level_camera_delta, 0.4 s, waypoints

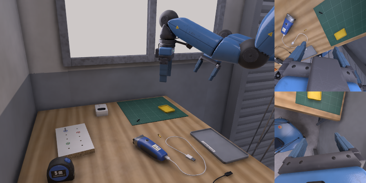R 375 262 1059, -40 92 1, -61 -27 75, 94. L 123 207 798, 0 100 0, 31 0 95, 94. Base. Camera 432, 0 33 94, 100 -1 0

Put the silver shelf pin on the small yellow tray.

R501500501500500500500 L501500501500500500500 B557525399
